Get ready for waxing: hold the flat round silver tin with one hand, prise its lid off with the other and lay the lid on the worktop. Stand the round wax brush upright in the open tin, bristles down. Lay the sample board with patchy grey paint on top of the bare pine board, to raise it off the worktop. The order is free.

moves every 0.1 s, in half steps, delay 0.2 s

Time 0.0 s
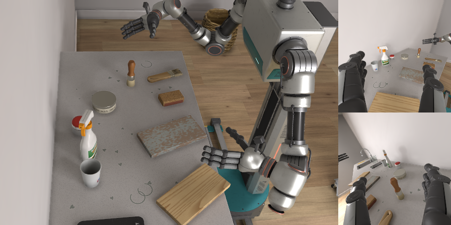C544 R488747631456507411415527544126t500425645i523574647m500574647r477574647e588786685 L560721452418507557558511581126t500576645i523426647m500426647r477426647e640771472

hold
R500494500 L500494500
R500480500e500482500 L500482500e500482500
R500464500e500464500 L500466500e500464500
R500454500e499456502 L500454500e499456497
R502452501e496458502 L502450501e499456495
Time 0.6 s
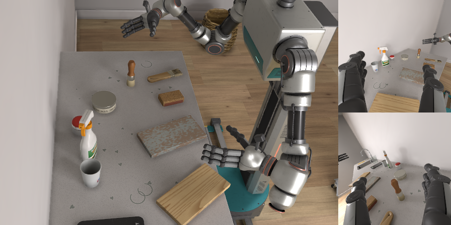C544 R488742631456507411415527544126t500425645i523574647m500574647r477574647e588782685 L560717452418507557558511581126t500576645i523426647m500426647r477426647e640767472

R500456500e497460501 L500456500e499458497
R500462500e500460500 L500462500e500460500
R500466500e503462499 L500466500e501462503
R500476500e506464497 L500476500e500468507
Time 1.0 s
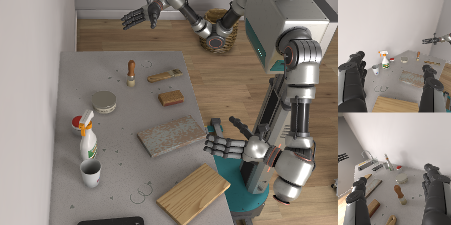C544 R488732631456507411415527544126t500425645i523574647m500574647r477574647e587773685 L560707452418507557558511581126t500576645i523426647m500426647r477426647e640758472

hold
hold
hold
hold
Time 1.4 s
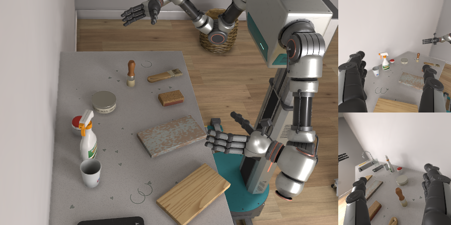C544 R488729631456507411415527544126t500425645i523574647m500574647r477574647e588768685 L560704452418507557558511581126t500576645i523426647m500426647r477426647e640754473

hold
B500503500
B500513500
B500528500
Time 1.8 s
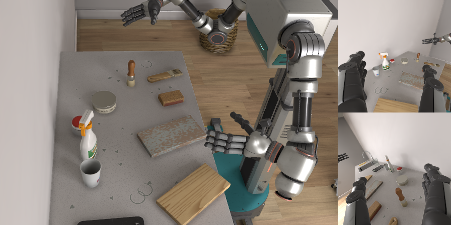C544 R488729631456507411415527544126t500425645i523574647m500574647r477574647e588768684 L560703452418507557558511581126t500576645i523426647m500426647r477426647e640754472

R501498491 B500542500
B500550500
B500551500
B500545500
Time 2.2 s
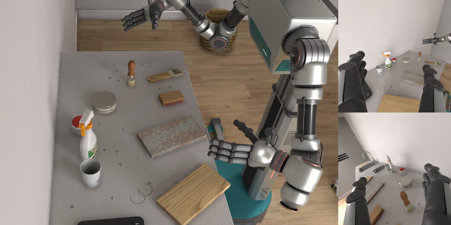C544 R491729615456507411415527544126t500425645i523574647m500574647r477574647e591768668 L562703436418507557557511581126t500576645i523426647m500426647r477426647e643754456

B500533500
B500516500
hold
hold
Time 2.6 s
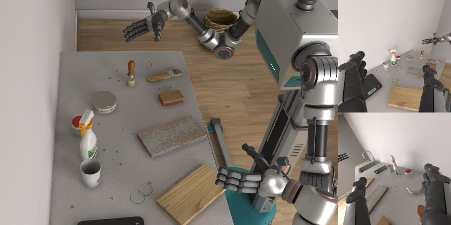C544 R493729598456507411415527544126t500425645i523574647m500574647r477574647e593768653 L565704419418507557558511581126t500576645i523426647m500426647r477426647e645754441

hold
hold
hold
hold
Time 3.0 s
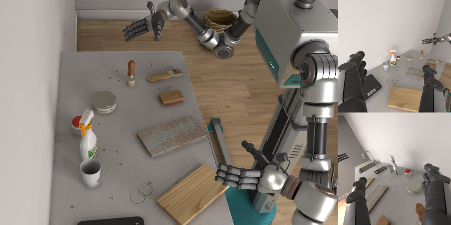C544 R493729601456507411415527544126t500425645i523574647m500574647r477574647e593768654 L565703422418507557558511581126t500576645i523426647m500426647r477426647e645754442

hold
hold
hold
Lt500505497i500495497m500495497r500495497
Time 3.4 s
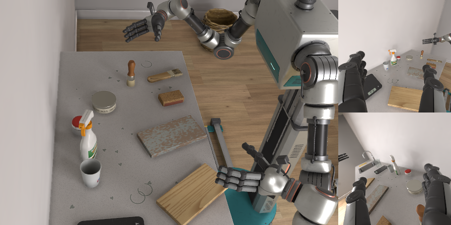C544 R493729600456507411415527544126t500425645i523574647m500574647r477574647e593768654 L565704421418507557558511581126t500576645i523426647m500426647r477426647e645754442

Lt500515491i500485492m500485492r500485492
Lt500523484i500478487m500478487r500478487
Lt500523482i500477485m500477485r500477485
Li500483488m500483488r500483488
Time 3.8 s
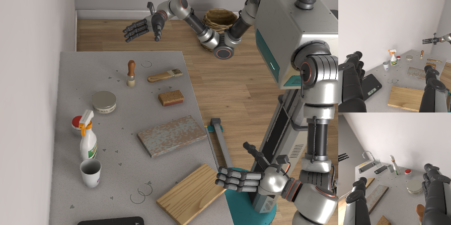C544 R493729600456507411415527544126t500425645i523574647m500574647r477574647e593768654 L565704421418507557558511581126t500586639i523414640m500414640r477414640e645754441

hold
hold
Li500499499m500499499r500499499
hold
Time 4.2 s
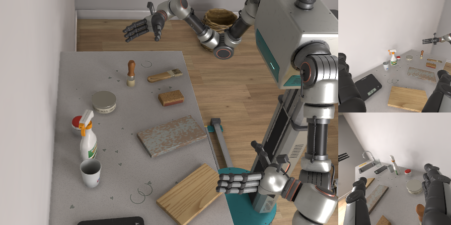C544 R493729600456507411415527544126t500425645i523574647m500574647r477574647e593768654 L565704421418507557558511581126t500601626i523398629m500398629r477398629e645754442

Ri500506498r500506498
Ri500516492r500516492
Ri500517491r500517491
Ri500523485r500523485
Ri500517488r500517488
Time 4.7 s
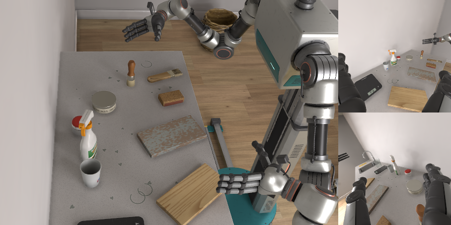C544 R493729600456507411415527544126t500425645i523579645m500574647r477579645e593768654 L565704421418507557558511581126t500602625i523398629m500398629r477398629e645754441

hold
hold
hold
L496510514501496494500t500497503i500504502m500504502r500504502
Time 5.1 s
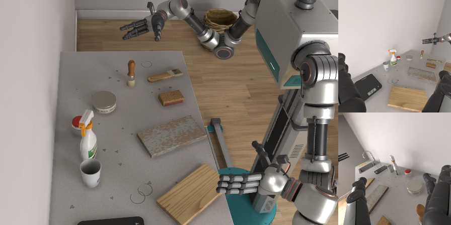C544 R493729600456507411415527544126t500424645i523602630m500574647r477602630e593768654 L565704421418507557558511581126t500602625i523398629m500398629r477398629e645754441

L491522532501490487500t500491508i500510506m500510506r500510506
L486536552499486481500t500488510i500513508m500513508r500513508
L482546568501482475500t500488510i500513508m500513508r500513508
L478550575501480470500t500489509i500511507m500511507r500511507
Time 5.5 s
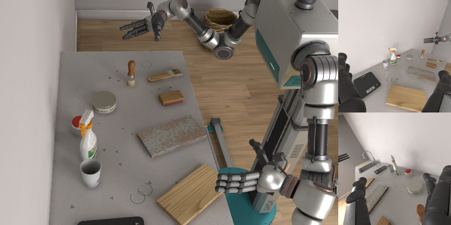C544 R493729600456507411415527544126t500424645i523602630m500574647r477602630e593768654 L563707425416513553554507584126t500598629i523404633m500404633r477404633e649757446

L478552575499480469500t500495503i500502501m500502501r500502501
L478554575501480470500t500499501i500501501m500501501r500501501
L478554575501480470500t500498501e520510525
L477554577501480470500t500490505i500504502m500504502r500504502e511508518
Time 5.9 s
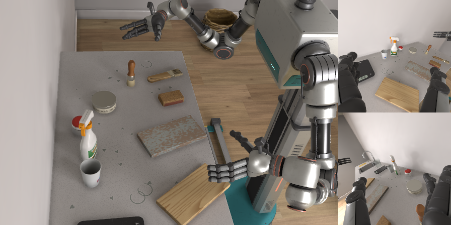C544 R493729600456507411415527544126t500424645i523602630m500574647r477602630e593768654 L558719442414531540541496591126t500588637i523414639m500414639r477414639e657760453

L477552577501480470500t500499501i500502501m500502501r500502501e503504506
L477554577499480469500t500498501e489502498
L478554575500480468500t500492504i500505503m500505503r500505503e472504496
L478552575502478469500t500501499i500498499m500498499r500498499e456506496
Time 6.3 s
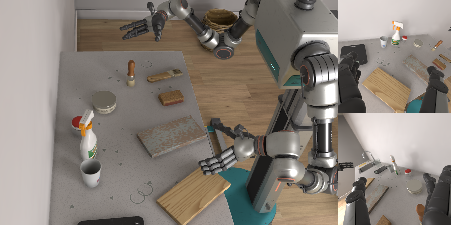C544 R493729600456507411415527544126t500424645i523602630m500574647r477602630e593768654 L554730456417548528526489596126t500583640i523416640m500416640r477416640e658761456

L475552576501478470500t500494503i500502501m500502501r500502501e440510500
L475552576499480469500t500504498i500499500m500499500r500499500e426510504
L475552576500480468500t500499501i500501501m500501501r500501501e421496485
L475552576502480469500t500493503i500504502m500504502r500504502e415482467
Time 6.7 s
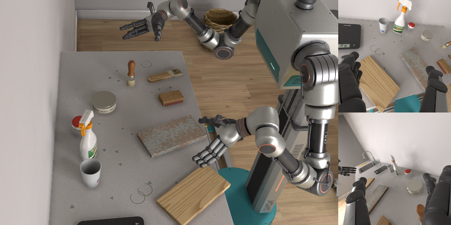C544 R493729600456507411415527544126t500424645i523602630m500574647r477602630e593768654 L549742473426566515506485599126t500582640i523416640m500416640r477416640e649763456

L474554573502480469500t500503499i500500501m500500501r500500501e406480471
L474554573502480469500i500499500m500499500r500499500e398482489
L475554576502480469500e396482505
L476554578502480469500e398482517
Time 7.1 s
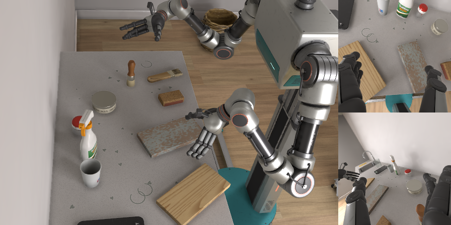C544 R493729600456507411415527544126t500424645i523602630m500574647r477602630e593768654 L543756491445583503484486598126t500581641i523418642m500418642r477418642e625760452

L476554578502480469500e402482526
L475554576502480469500e407480534
L474552573501482470500e414480538
L479546564501484475500e426480536
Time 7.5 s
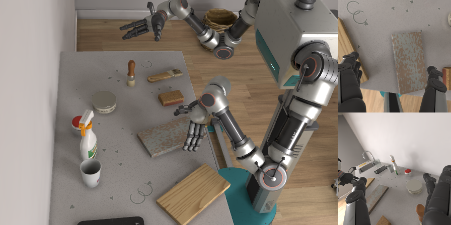C544 R493729600456507411415527544126t500424645i523602630m500574647r477602630e593768654 L538767506463593497467490594126t500585640i523417641m500417641r477417641e608757455

L482538555503486479500e442480529
L488526537502490485500e462484522
L493516524501494491500e478490515
L496510514503496495500e485492505
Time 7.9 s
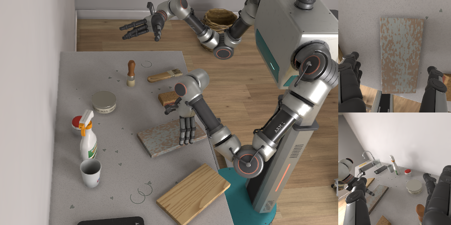C544 R493729600456507411415527544126t500424645i523602630m500574647r477602630e593768654 L533778521484598493453499588126t500585640i523417641m500417641r477417641e589752464

L498506508502498497500e489494498
hold
hold
hold
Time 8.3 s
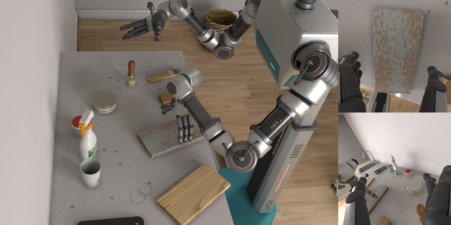C544 R493729600456507411415527544126t500424645i523602630m500574647r477602630e593768654 L532780524488599493450500587126t500585640i523417641m500417641r477417641e587750465

hold
L501516498t500497501i500502501m500502501r500502501e500494488
L499534497t500494503i500504502m500504502r500504502e500488479
L498542496t500498501i500502501m500502501r500502501e500486479
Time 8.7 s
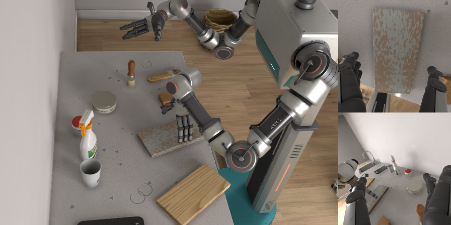C544 R493729600456507411415527544126t500424645i523602630m500574647r477602630e593768654 L533781524488599493451500587126t500585640i523417641m500417641r477417641e587750464

L497542498t500494503i500504502m500504502r500504502e499488481
L498536499t500490504i500506502m500506502r500506502e499492486
L501528498t500488505i500507503m500507503r500507503e502496489
L501516498t500503499i500499500m500499500r500499500e501498494
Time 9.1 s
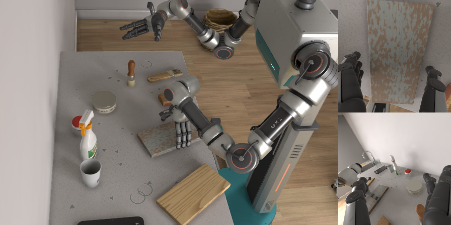C544 R493729600456507411415527544126t500424645i523602630m500574647r477602630e593768654 L532790523488599493451500587126t500579643i523421643m500421643r477421643e586747460

Lt500504498i500498499m500498499r500498499
L500500500t500507497i500496498m500496498r500496498
Li500498499m500498499r500498499
Lt500502499
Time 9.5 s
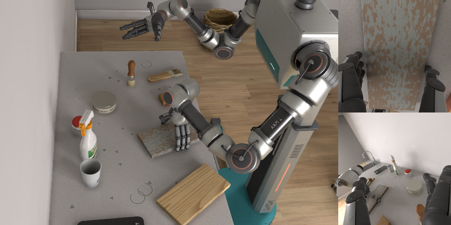C544 R493729600456507411415527544126t500424645i523602630m500574647r477602630e593768654 L532793523488599493451500587126t500580642i523422644m500422644r477422644e586747460

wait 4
Lt500494504i500505503m500505503r500505503
Lt500488504i500510504m500510504r500510504
Lt500487503i500511503m500511503r500511503
Li500511502m500511502r500511502
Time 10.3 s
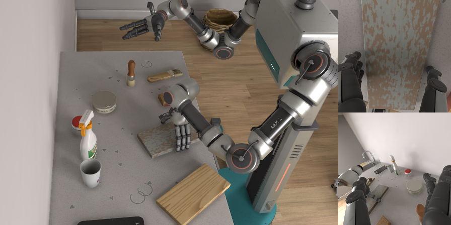C544 R493729600456507411415527544126t500424645i523602630m500574647r477602630e593768654 L532792523488599493451500587126t500580642i523422644m500422644r477422644e586747460

Lt500505498i500501500m500501500r500501500
Lt500498502i500504502m500504502r500505502
Lt500486506i500508503m500508503r500508503
L499498502t500476507i500515504m500514504r500513504
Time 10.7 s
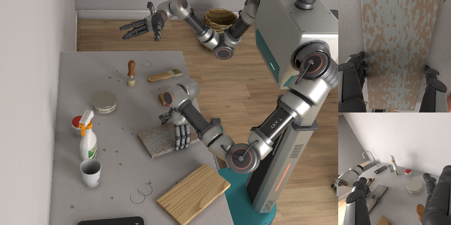C544 R493729600456507411415527544126t500424645i523602630m500574647r477602630e593768654 L532793523488599493451500587126t500576643i523429646m500429646r477429646e586747460

L499492502t500476507i500513504e493492496
L500482500t500472507i500517502m500517502r500516502e484478488
L500466500r500516502e475466483
L500454500e471460483
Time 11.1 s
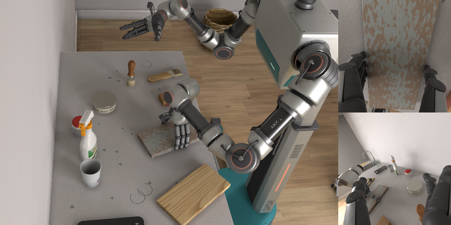C544 R493729600456507411415527544126t500424645i523602630m500574647r477602630e593768654 L532791524488599493451500587126t500574645i523431647m500431647r477431647e585745459

L500454500e473464487
L500464500e478472490
L500480500e488482493
L500492500e495492497
